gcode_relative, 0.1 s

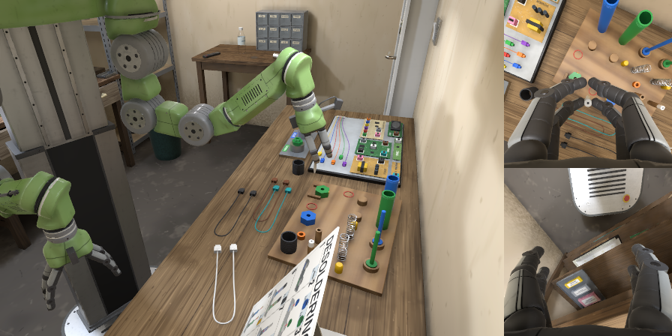R 272 -146 794, 0 0 -100, 9 100 0, 126, tips 18 -74 147, 18 74 147, -18 74 147, -18 -74 147. L 489 466 974, 24 25 -94, 73 -68 0, 1, tips 18 7 145, 18 -10 145, -18 -12 146, -18 13 146. Base. Camera 959 -232 1427, -63 58 -51, 69 72 -3

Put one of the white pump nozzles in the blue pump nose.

T2 G91 G1 X-15.6 Y17.6 Z1.2 A0.2 B0.1 C1.6 S0.0
T2 M100 (thumb) 0.0 -4.5 -2.0
T2 M100 (index) 0.0 6.4 -2.9
T2 M100 (middle) 0.0 5.9 -3.1
T2 M100 (ring) 0.0 -6.0 -3.0
